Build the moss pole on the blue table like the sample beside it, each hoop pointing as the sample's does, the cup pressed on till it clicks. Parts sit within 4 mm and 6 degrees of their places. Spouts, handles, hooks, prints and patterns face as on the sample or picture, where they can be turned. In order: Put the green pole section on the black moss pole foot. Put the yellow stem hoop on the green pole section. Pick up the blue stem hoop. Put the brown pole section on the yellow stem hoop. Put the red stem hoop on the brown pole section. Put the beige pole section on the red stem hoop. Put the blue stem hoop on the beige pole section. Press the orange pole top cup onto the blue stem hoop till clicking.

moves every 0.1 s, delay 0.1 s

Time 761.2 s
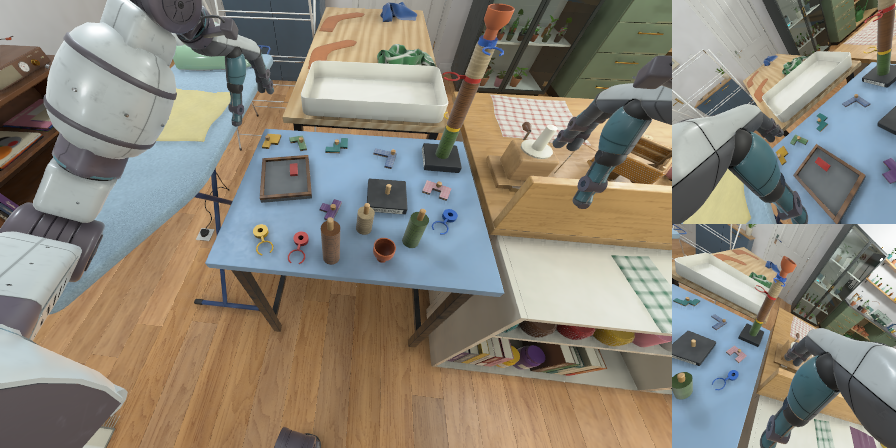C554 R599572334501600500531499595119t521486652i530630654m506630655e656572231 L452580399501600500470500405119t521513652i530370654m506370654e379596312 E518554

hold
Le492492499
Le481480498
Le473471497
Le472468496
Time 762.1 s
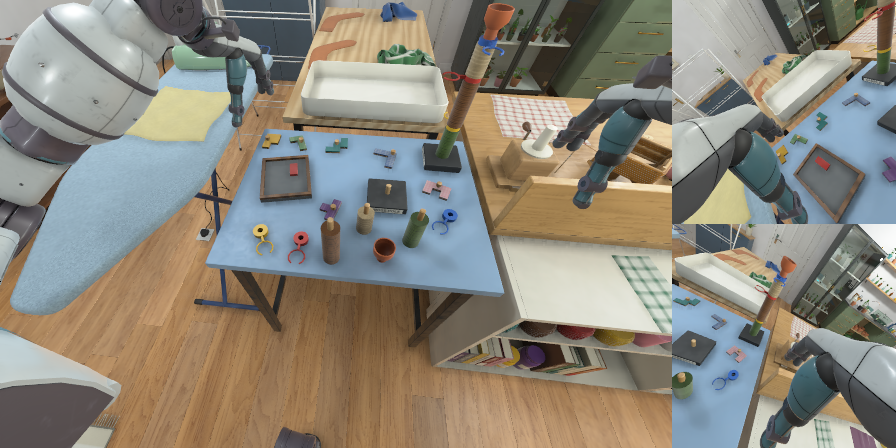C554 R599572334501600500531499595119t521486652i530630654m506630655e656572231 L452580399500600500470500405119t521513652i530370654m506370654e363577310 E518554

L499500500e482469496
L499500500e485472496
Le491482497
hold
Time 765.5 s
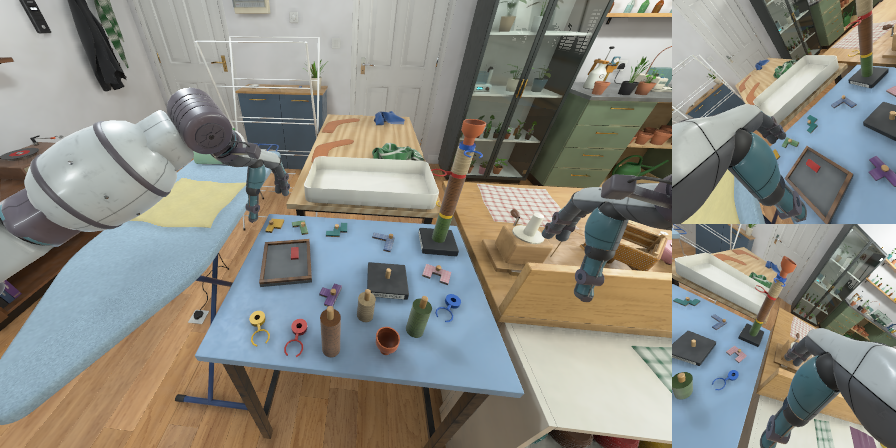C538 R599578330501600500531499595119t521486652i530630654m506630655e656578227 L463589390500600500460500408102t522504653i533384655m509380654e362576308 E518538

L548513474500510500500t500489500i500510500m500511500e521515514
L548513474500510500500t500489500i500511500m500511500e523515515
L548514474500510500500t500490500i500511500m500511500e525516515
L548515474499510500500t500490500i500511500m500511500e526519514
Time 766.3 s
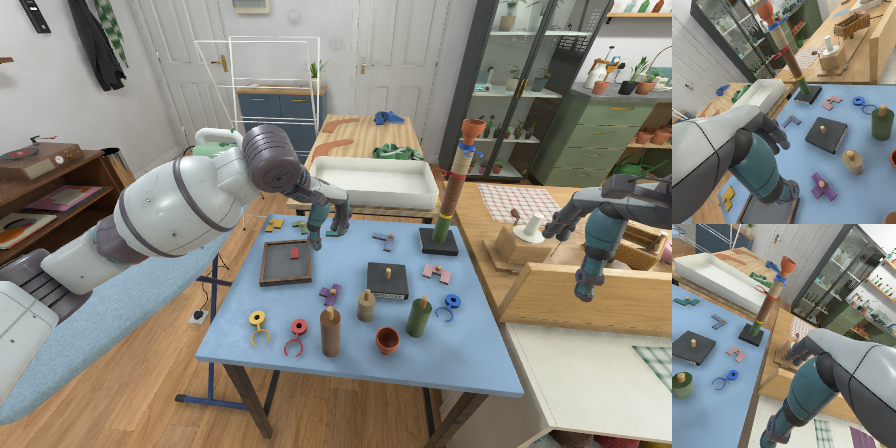C538 R599578330501600500531499595119t521486652i530630654m506630655e656578227 L499599371500600500437500422053t522480654i534409655m509406654e380588318 E518538

L548514474500509499500t500490500i500506500m500505500
L547514475500509499500t500490500i500505500m500505500
L547514474500508500500t500498499i500504499
L548514475500508500500t501491497i499507498m500508498e538513511
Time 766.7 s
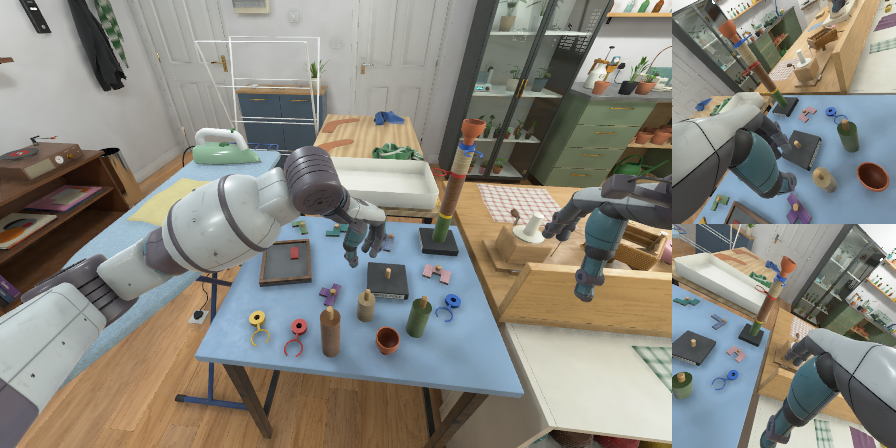C538 R599578330501600500531499595119t521486652i530630654m506630655e656578227 L521605359500600500427500432029t522467654i534418655m509417655e398597324 E518538

L548514475500508499500t500498500i500501500m500502500
L547514475500508499500t500495499i500502500m500502499
L544513476500508499500t500490498i499504499m500504499
L540512479500507500500t499501501i500498501m500499501
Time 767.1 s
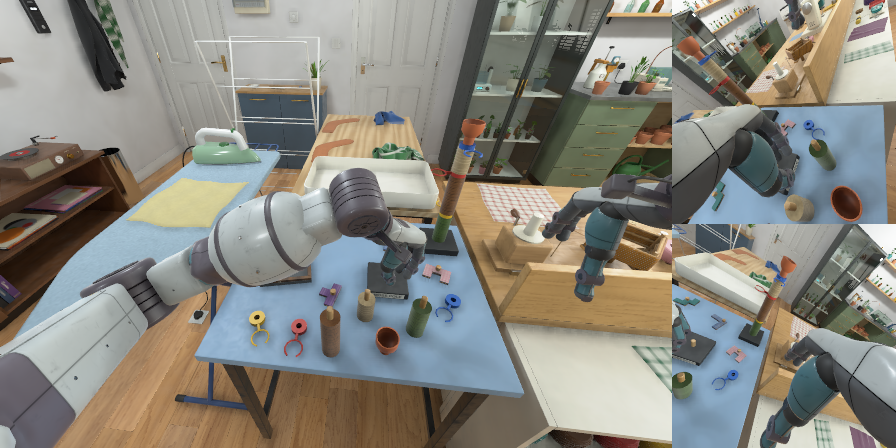C538 R599578330501600500531499595119t521486652i530630654m506630655e656578227 L538610350500600500421500439022t522464653i534421654m509421654e410601327 E518538

L529508486500506500500i500496501
L518505490500505499500i501496501
L508502496
hold
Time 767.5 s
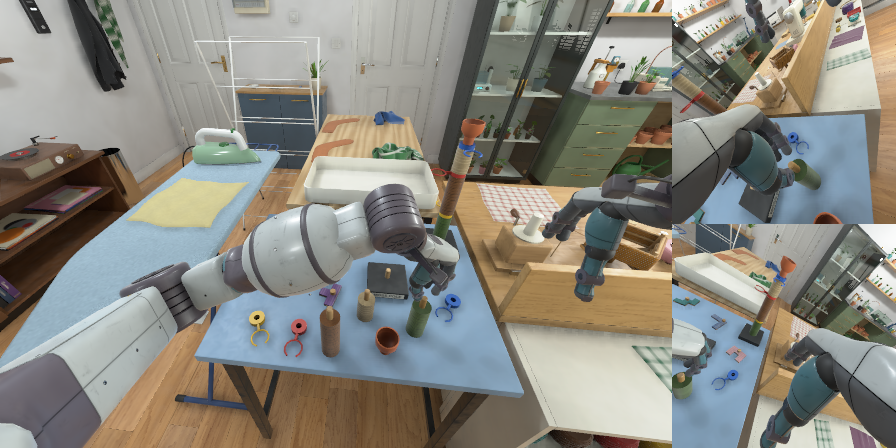C538 R599578330501600500531499595119t521486652i530630654m506630655e655578227 L551614344500600500416500446024t521464653i533420655m509420655e421604328 E518538

hold
hold
hold
L500505500t500499500i500502500m500501500
L500511500
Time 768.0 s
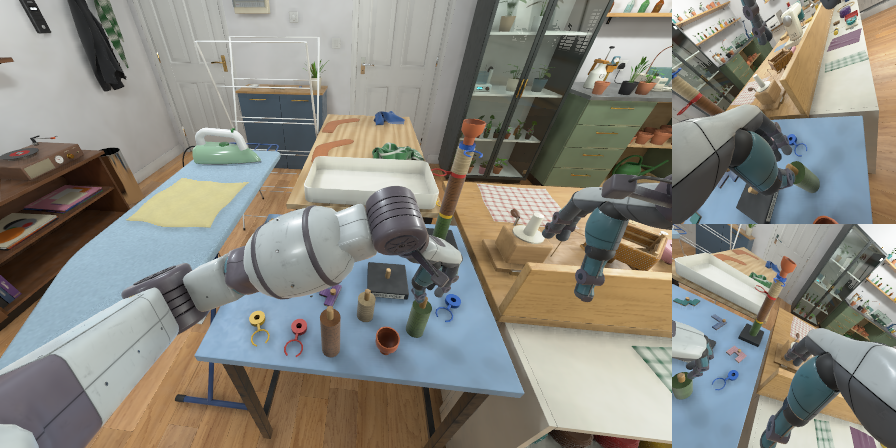C538 R599578330501600500531499595119t521486652i530630654m506630655e656578227 L551614343500600500415500447024t521464653i534420655m509420655e422605328 E518538

L500519500e496505496
L500522501e495506494
L500520501e496506494
L500514500500500500500t500498500i500502500m500502500
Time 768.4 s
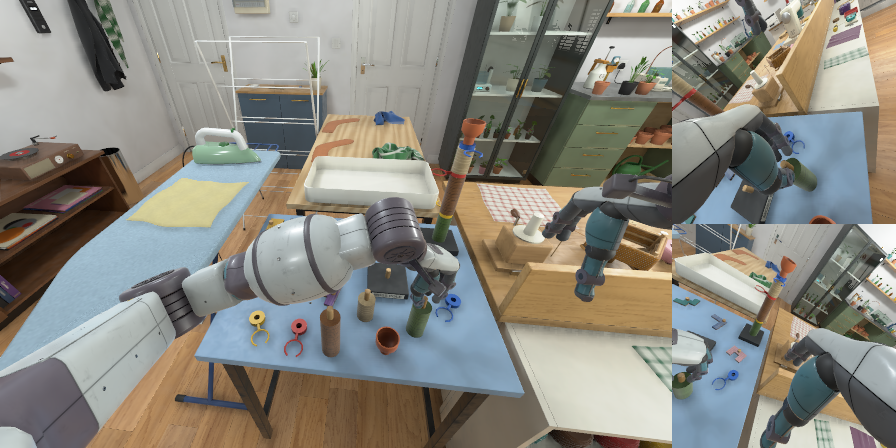C538 R599578330501600500531499595119t521486652i530630654m506630655e656578227 L552622344500600500415500447022t521463653i534421655m509421655e420607326 E518538

L500508499t500494500i500506500m500506500
L500504500
L500502500t500495500i500500499m500505500
Lt500494500m500505500
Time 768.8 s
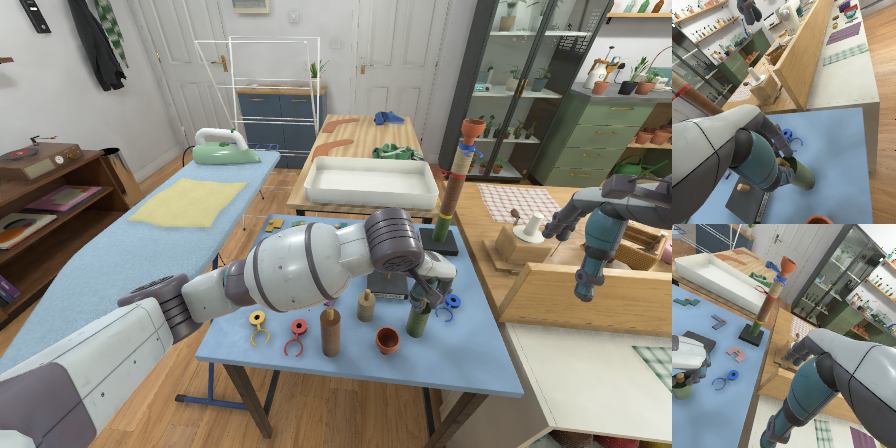C538 R599578330501600500531499595119t521486652i530630654m506630655e656578227 L552624344500600500415500447014t521459654i534425655m509426655e420608325 E518538

Lt500494500m500505500
Lt500493499i500499500m500501499
Lt500491499i500498501m500500499
Lt500493498i499500500m500503499
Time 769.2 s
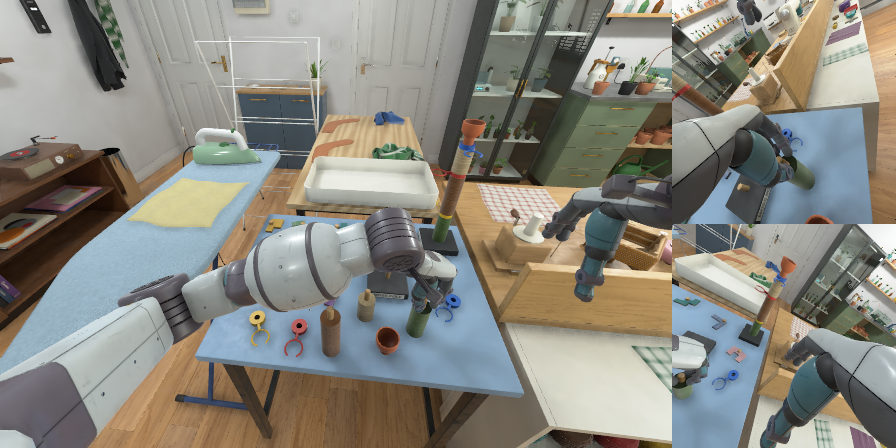C538 R599578330501600500531499595119t521486652i530630654m506630655e656578227 L552624344500600500415500447010t521456654i534423654m509427655e420608325 E518538

Lt501492497i499502499m500507498
L500499500t501490496i499504499m500509497
L500492500
L499482505
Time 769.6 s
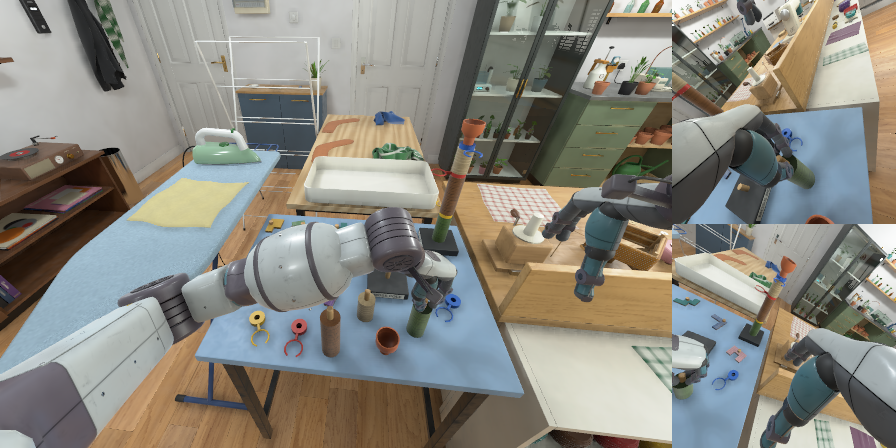C538 R599578330501600500531499595119t521486652i530630654m506630655e656578227 L551623343500600500415500447006t523454653i533426654m509428655e420608325 E518538

L496473513t499494498i500499500m499506497
L492469524t498497499i501498500m499505498
L488467534t498496499
L486469542t498495498m500505498
